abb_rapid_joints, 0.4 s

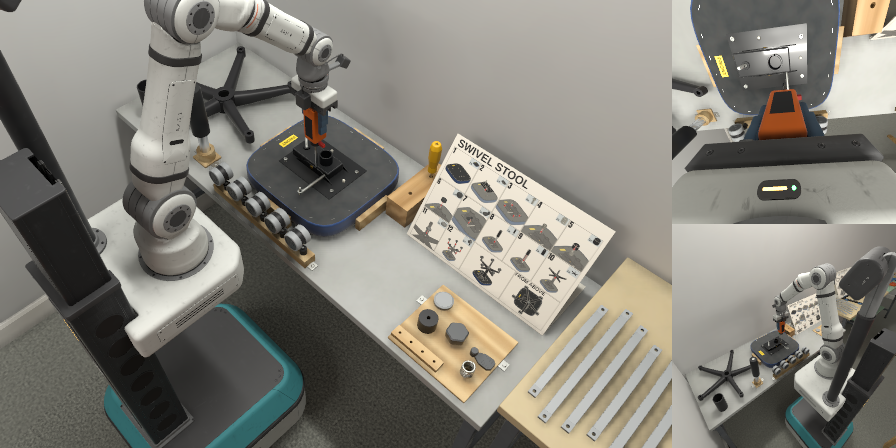R joints -2 16 118 0 47 3, 500 16 946, -1 -1 -100, -1 -100 1, 42. Torso joints 454. Base. Camera -239 -814 1965, 43 44 -79, 72 -70 0
MoveAbsJ [-2.3,16.2,117.6,-0.4,46.6,2.9], vmax, fine, tool0;
g_MoveTo 41.8;
Set_torso [454.4];
Set_base [0.0,0.0,0.0];

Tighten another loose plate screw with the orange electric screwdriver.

MoveAbsJ [-15.2,17.4,117.1,-0.1,45.4,15.4], vmax, fine, tool0;
g_MoveTo 31.9;
Set_base [0.1,0.0,0.0];
